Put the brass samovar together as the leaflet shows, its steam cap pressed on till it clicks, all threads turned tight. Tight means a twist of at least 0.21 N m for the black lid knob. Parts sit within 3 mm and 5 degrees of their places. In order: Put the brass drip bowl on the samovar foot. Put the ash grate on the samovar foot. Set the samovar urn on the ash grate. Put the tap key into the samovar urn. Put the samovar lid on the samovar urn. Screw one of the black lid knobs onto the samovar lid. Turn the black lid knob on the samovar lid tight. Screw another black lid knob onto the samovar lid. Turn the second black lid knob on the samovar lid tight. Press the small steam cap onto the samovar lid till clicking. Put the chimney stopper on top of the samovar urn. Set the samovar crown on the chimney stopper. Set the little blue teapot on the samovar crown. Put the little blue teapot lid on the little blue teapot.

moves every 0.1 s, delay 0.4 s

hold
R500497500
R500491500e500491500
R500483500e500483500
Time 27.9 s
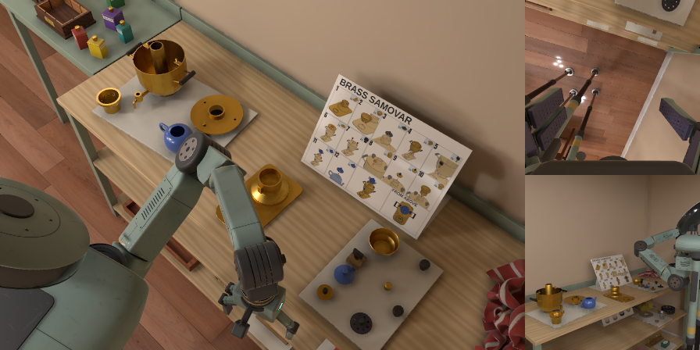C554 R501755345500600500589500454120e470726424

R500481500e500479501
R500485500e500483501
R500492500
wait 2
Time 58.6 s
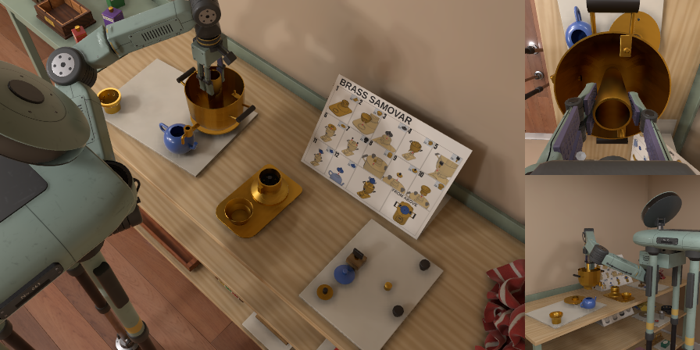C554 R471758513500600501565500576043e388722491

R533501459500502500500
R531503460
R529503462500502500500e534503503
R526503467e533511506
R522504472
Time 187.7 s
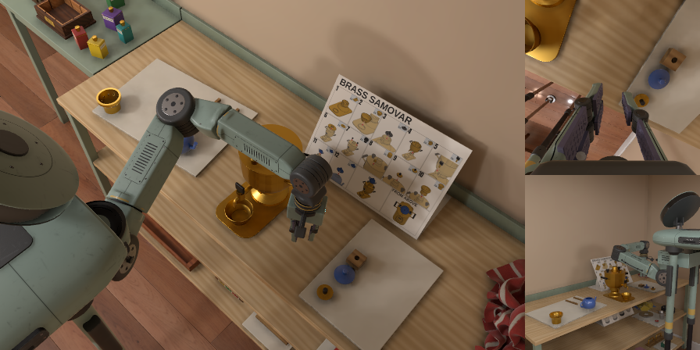C554 R529790409499600500597501475027e457733461

R516526474500497499500
R512518481499498499500
R507509489
R503503497500499500500
hold
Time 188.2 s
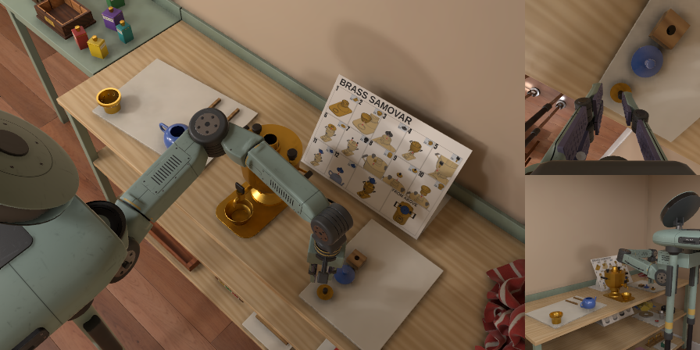C554 R540807392500600501598500482027e474740452

hold
hold
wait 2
R501499500
hold
R500500500
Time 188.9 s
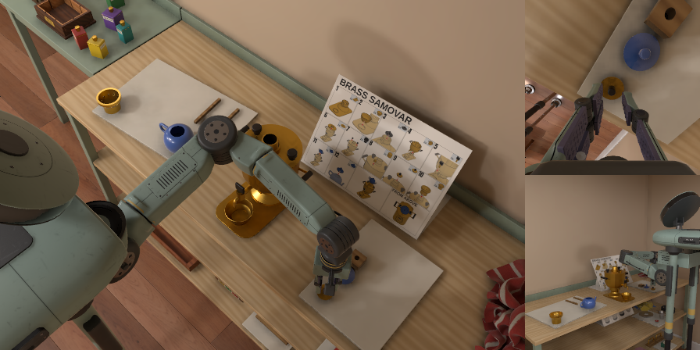C554 R542810389500600500599500484027e476741450

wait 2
R500508500500500500497
R500516500
R499519500500500500495
R499516499
R500509499
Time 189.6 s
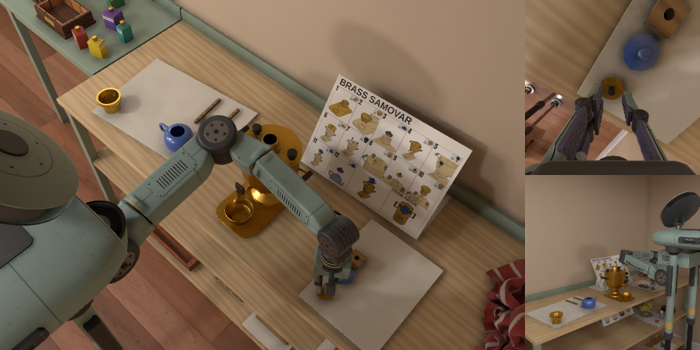C554 R542811389500600500599500484026e476742450

R500503500
hold
R500500500500500500479
R500500500
hold
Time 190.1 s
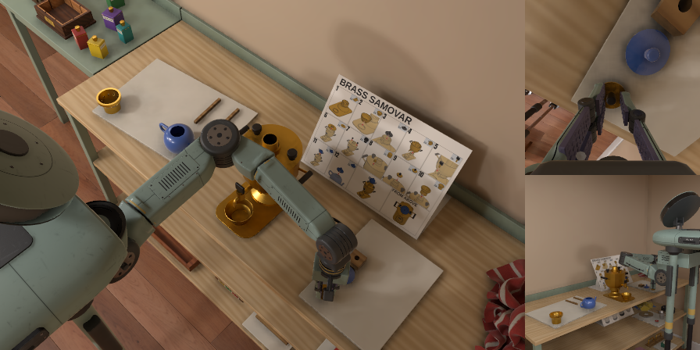C554 R542817389500600500599500484021e477745450

hold
hold
hold
hold
hold
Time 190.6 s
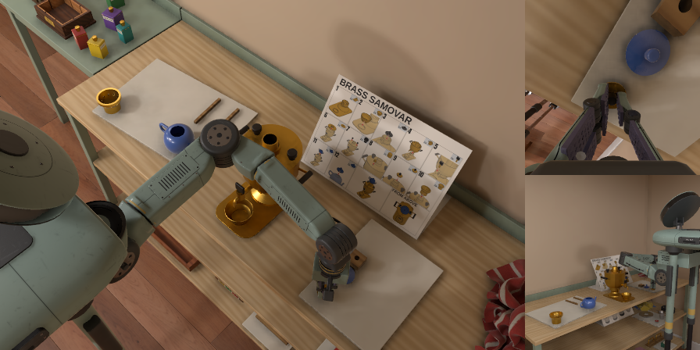C554 R542817389500600500599500484011e477745450

R499486503
R497472508500498500500
R493461518500496500500
R489460525500496500500
R488458531500496500500
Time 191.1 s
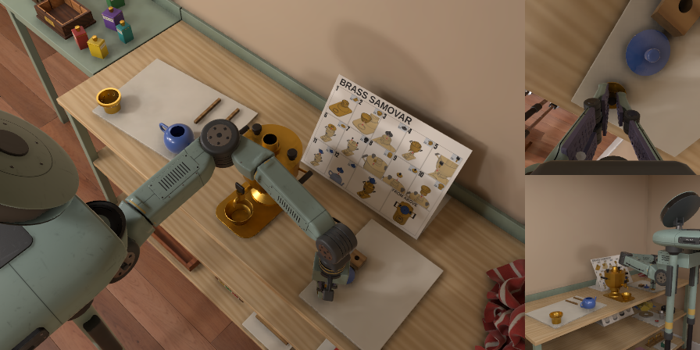C554 R542816389500600500599500484010e476744450

R487459533500495501500
R486460534500495501500
R486463535500495500500
R486464536500495500500
R485465537500495501500
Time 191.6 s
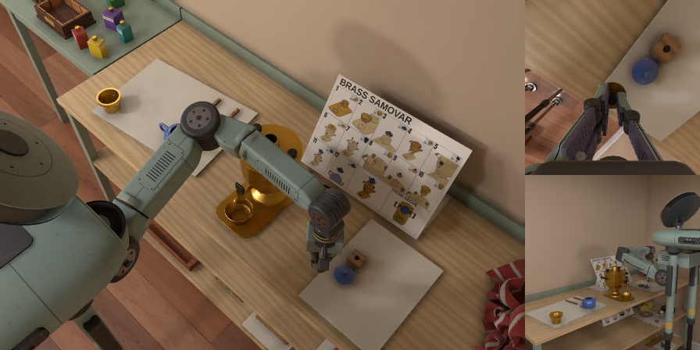C554 R537796401501600500600499491010e467736456

R485465539500496501500
R485467540500496501500
R484469541501495500500
R484471542501495500500
R483474543500495501500
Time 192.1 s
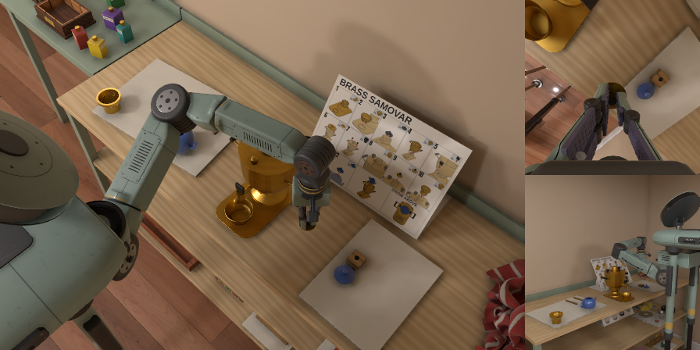C554 R529776420501600500600499500010e451727462

R482476545500495501500
R482480547501495500500
R482485546501495500500
R481491548500495501500
R482497546500496500500
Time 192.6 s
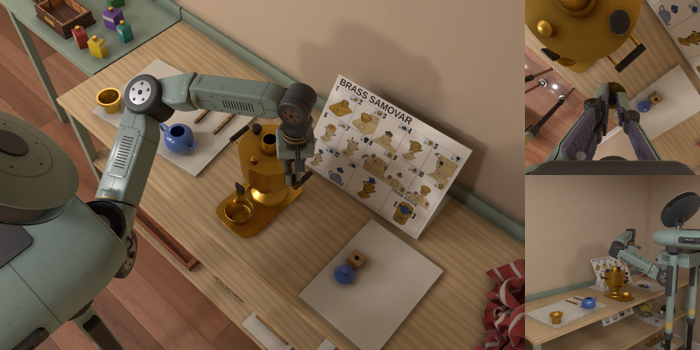C554 R518759445500600499600500509010e433722466

R484503539501496500500
R489506527501497500500
R495505514
hold
hold
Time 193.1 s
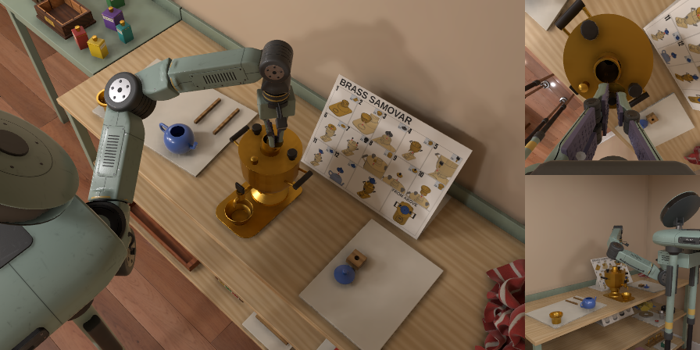C554 R508755468500600499598500518010e422724469

R500500499
hold
R500501500
R501502499
R501504499
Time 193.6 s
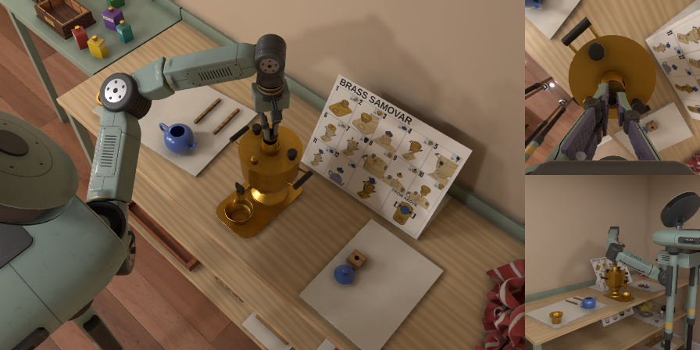C554 R506757472500600500598500519010e421725469

R500505499
R500506500
R500505500
R500506500
R500505500
hold
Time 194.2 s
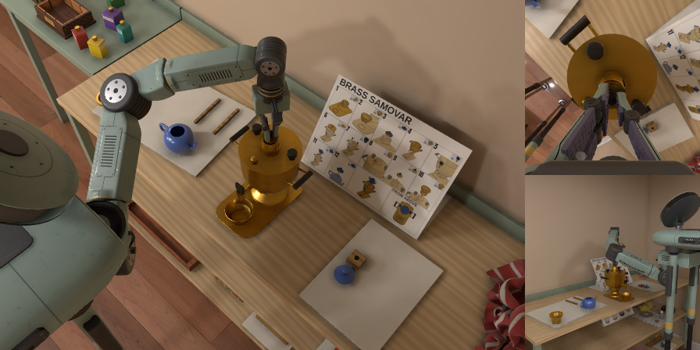C554 R506758471500600500598500519010e421725469

hold
R500501500500500500511
hold
hold
hold
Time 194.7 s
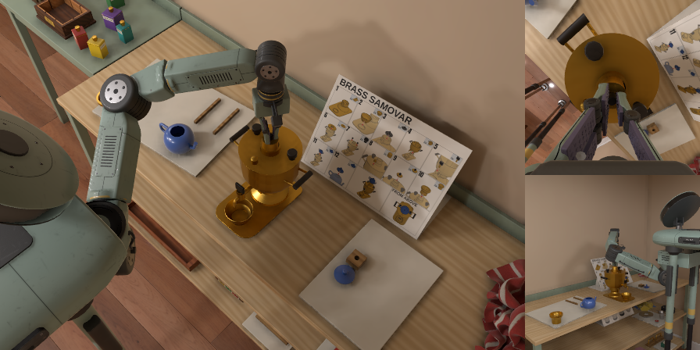C554 R506760471500600500598500519010e420726470

hold
hold
R496488503
R489479507500499500507
R475480516500497500500
R462490526500496500512
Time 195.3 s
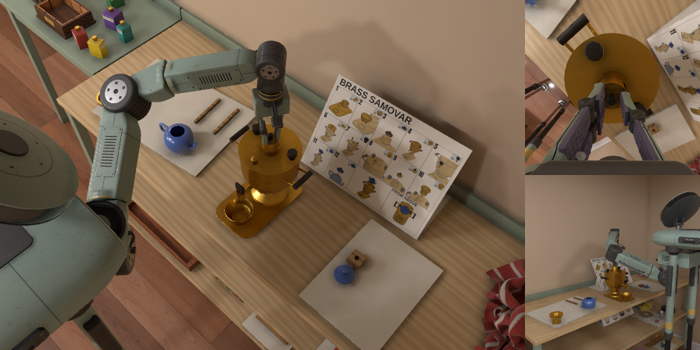C554 R506761471500600500598500519021e420727470

R454498531500496501500
R452504532500496501508
R453508531500496500500e458507498
R453511531500496500510
R453512531500496501500
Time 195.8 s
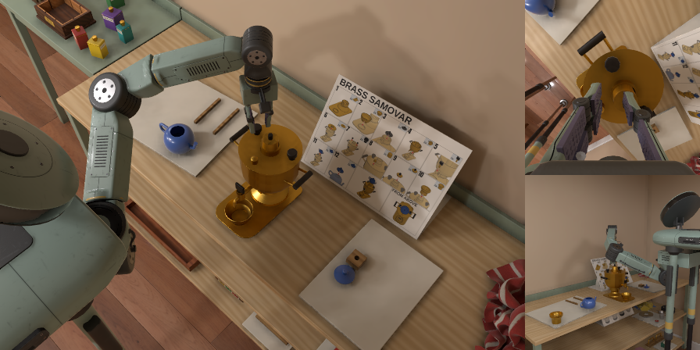C554 R497754478500600500598500522033e412724469

R454514530500496501509e464507493
R454516530500495500500e464506491
R456515529500495500509e469506491
R456516530500496501500e471499487
R455518530500496501510e473499487
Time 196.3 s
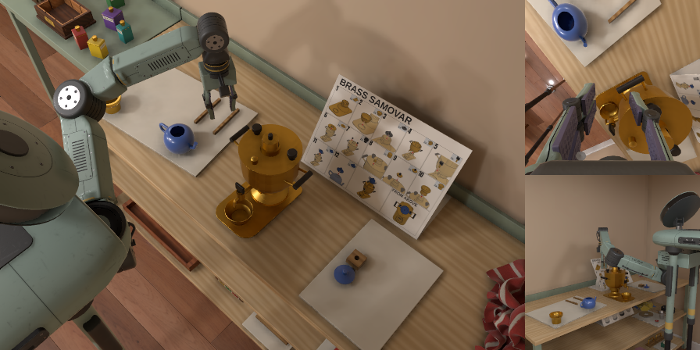C554 R468759495500600500595500530048e386730467

R455518530500496500500e475506490
R455519530501495500509
R456520529501495500500
R456520529500496500509
R456521530500496500500
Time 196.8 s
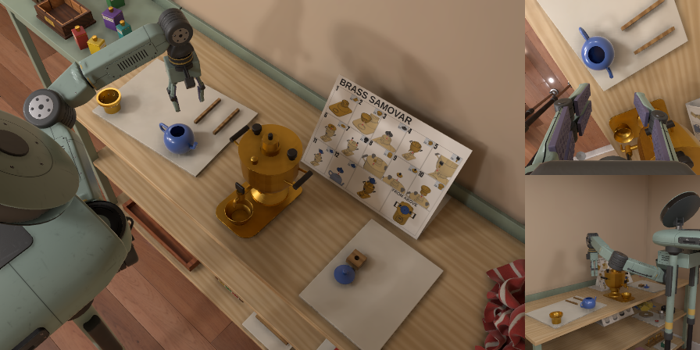C554 R446767509500600499593500537063e374731461

R456521529501496501510
R456521529501496501500
R456521529501496500509
R457522529500495500500
R458523529500495501509
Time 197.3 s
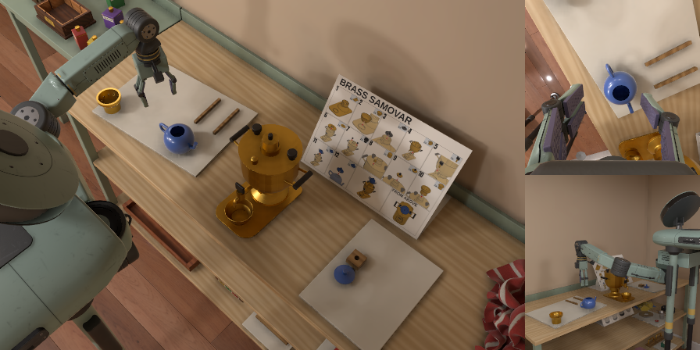C554 R420779525501600499589500545080e363739458

R459523528501496501500
R458524528501496500504
R458524528501496500500
R461524527501496501500
R468520522501497501500
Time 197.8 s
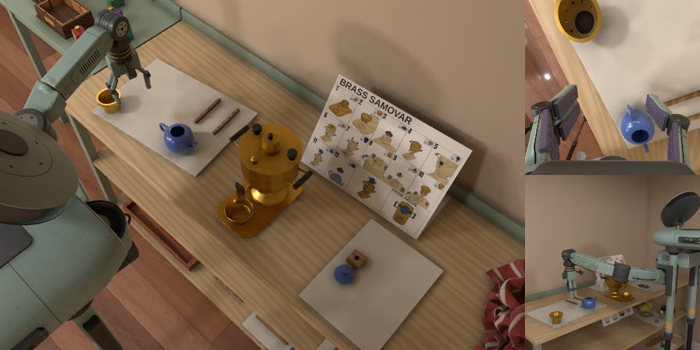C554 R398789538500600499586500551094e361745458

R476516517501497501500
R489508509
R498502504
hold
hold
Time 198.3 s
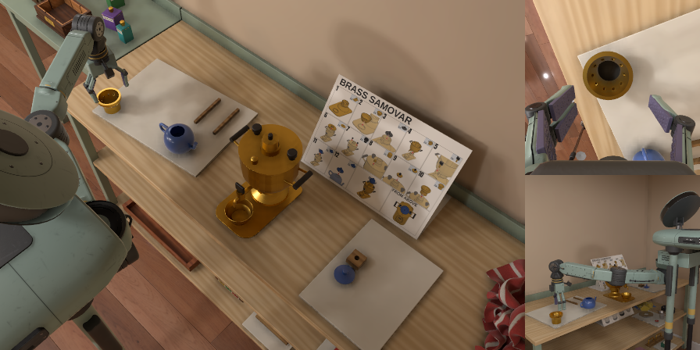C554 R375802552501600499582500557098e368752464

hold
hold
R500509500500500500496
R500518500500500499492
R500521501
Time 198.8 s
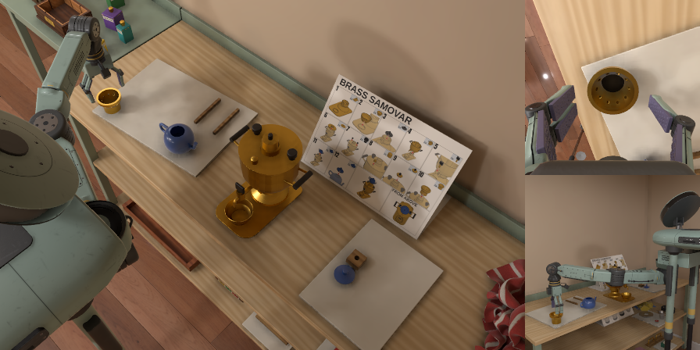C554 R373804554500600500581500558098e368752464

R500517501
R501510500
hold
hold
R500500500500500500460
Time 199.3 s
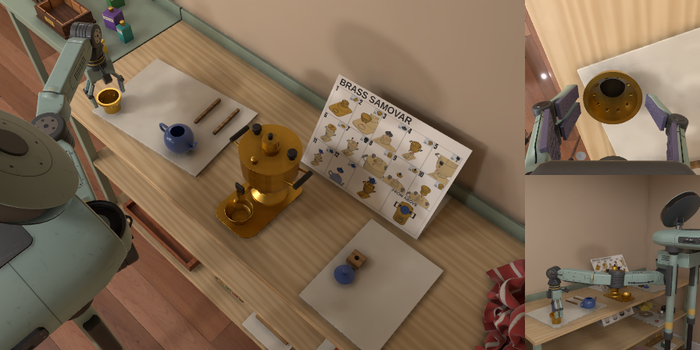C554 R373811554501600500581500558090e368756464

R500500500500500500460
R500500500500500500460
R500500500500500500460
R500500500500500500490
R500500500500500500490
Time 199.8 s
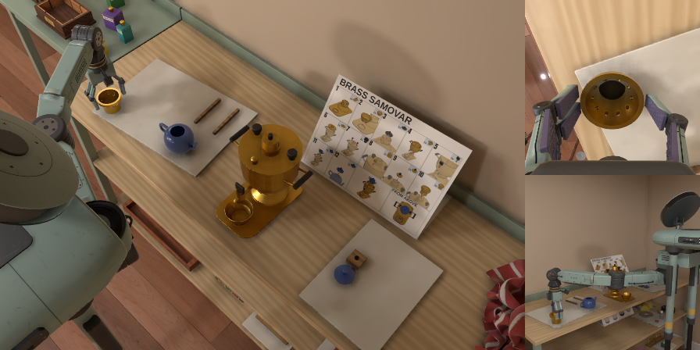C554 R373812554500600500581500558087e367756464

R500500500500500500490
hold
hold
hold
hold
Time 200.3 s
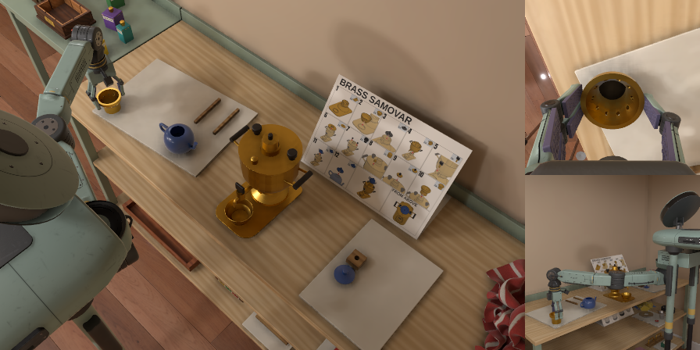C554 R373812554500600500581500558079e367756464

hold
R507490496
R515479490500499500500
R526471482
R534470477500498500500
R540471474
R541471473499498500500
R540472473499498499500
